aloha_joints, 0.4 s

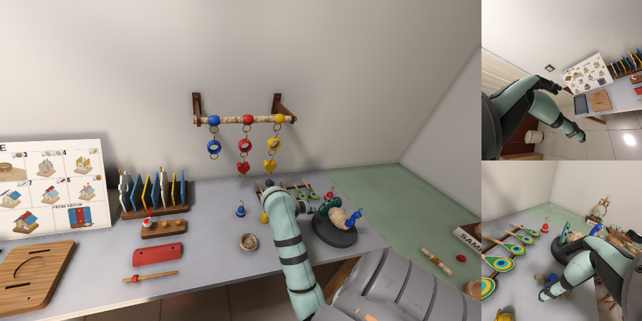R joints 4 8 25 129 85 140 -145, 293 -511 91, 30 -33 -90, -58 -81 10, 81, tips 13 -9 104, 18 88 105, 3 88 105. L joints 146 72 -76 86 157 -135 100, 391 200 635, 0 0 -100, -100 0 0, 81, tips 13 10 103, 18 -89 104, 3 -89 105. Torso joints 257. Base. Head -41 31. Camera 118 -60 600, 58 -57 -58, -66 -75 7
[2.547, 1.257, -1.325, 1.502, 2.737, -2.362, 1.737, 1.00, 0.013, 0.010, 0.103, 0.018, -0.089, 0.104, 0.003, -0.089, 0.105, 0.072, 0.132, 0.444, 2.248, 1.478, 2.435, -2.530, 1.00, 0.013, -0.009, 0.104, 0.018, 0.088, 0.105, 0.003, 0.088, 0.105, 0.257, 0.000, 0.000, 0.000, -0.721, 0.540]

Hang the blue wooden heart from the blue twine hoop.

[2.548, 1.258, -1.326, 1.502, 2.738, -2.363, 1.738, 1.00, 0.013, 0.010, 0.103, 0.018, -0.089, 0.104, 0.003, -0.089, 0.105, 0.126, 0.088, 0.590, 2.211, 1.515, 2.514, -2.800, 1.00, 0.013, -0.009, 0.104, 0.018, 0.088, 0.104, 0.003, 0.088, 0.105, 0.257, 0.000, 0.000, 0.000, -0.719, 0.540]
